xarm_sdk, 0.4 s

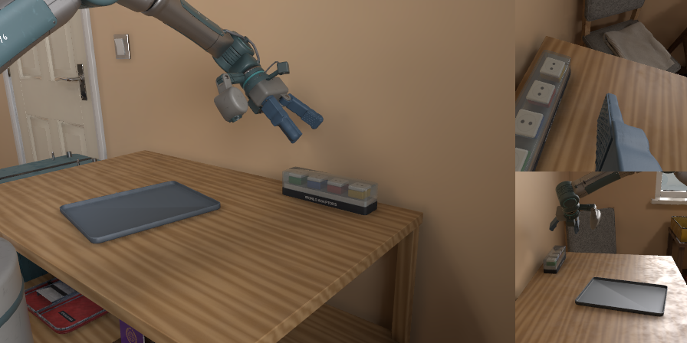R 644 -353 955, -20 -70 -69, -96 28 0, 90. Base. Camera -248 -686 1152, 87 41 -28, 43 -90 -2
arm.set_servo_cartesian([644.3, -352.5, 955.3, -180.0, -46.7, -106.2])
arm.set_gripper_position(850)
base.move(0.0, 0.0, 0.0)

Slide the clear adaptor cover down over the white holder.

finish()
